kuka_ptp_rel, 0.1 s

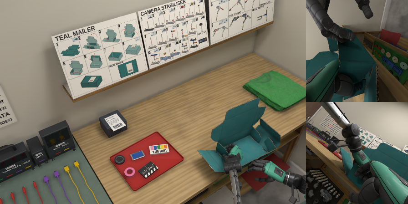R joints -15 12 -46 112 -72 -24 69, 363 83 869, 63 30 -71, 65 29 70, 45, tips 15 17 124, 21 77 126, 4 77 125, -13 77 121, -27 79 109. L joints 25 46 -45 102 67 -29 -87, 518 106 868, 76 -8 -64, 11 99 0, 0, tips 15 -37 125, 21 -51 126, 4 -50 125, -12 -48 121, -28 -58 109. Torso joints 320. Base. Camera -29 888 2019, 63 -40 -66, -55 -83 -2

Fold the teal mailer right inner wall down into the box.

R: PTP_REL {A1 0.65, A2 -0.10, A3 0.08, A4 -0.22, A5 1.11, A6 -0.06, A7 -0.73}
L: PTP_REL {A1 0.02, A2 -0.02, A3 -0.02, A4 -0.05, A5 0.04, A6 0.00, A7 -0.04}
